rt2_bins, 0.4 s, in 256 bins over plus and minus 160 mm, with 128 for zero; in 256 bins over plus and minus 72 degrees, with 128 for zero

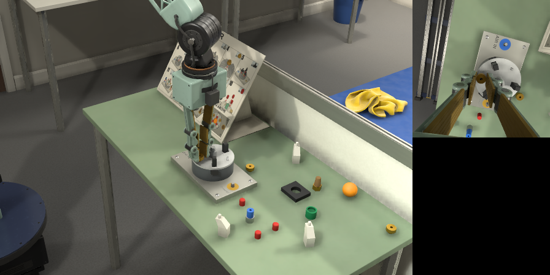R 922 166 858, 0 0 -100, 28 96 0, 23. Base. Camera 1599 -835 1693, -46 70 -55, 83 55 1

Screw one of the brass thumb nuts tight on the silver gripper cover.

0 128 128 128 128 128 65 236 128 128 128
